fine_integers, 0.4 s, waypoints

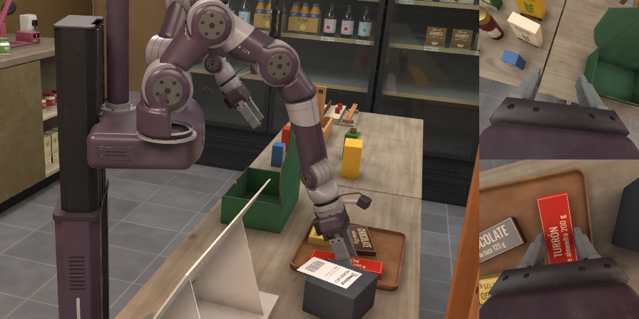R 491 -228 848, 39 -18 -90, -40 -92 1, 56. L 341 366 1018, 62 -17 -77, -26 -96 0, 70. Base. Camera 65 -1439 1510, 12 94 -32, 99 -11 6
49065,-22818,84787,29080,-6028,6595,5550,34108,36570,101783,28484,-3835,10364,7021,0,0,0

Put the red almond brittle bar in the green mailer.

49071,-22784,86791,29136,-5986,6631,3400,34142,36564,101774,28483,-3834,10359,7021,-2,-4,1
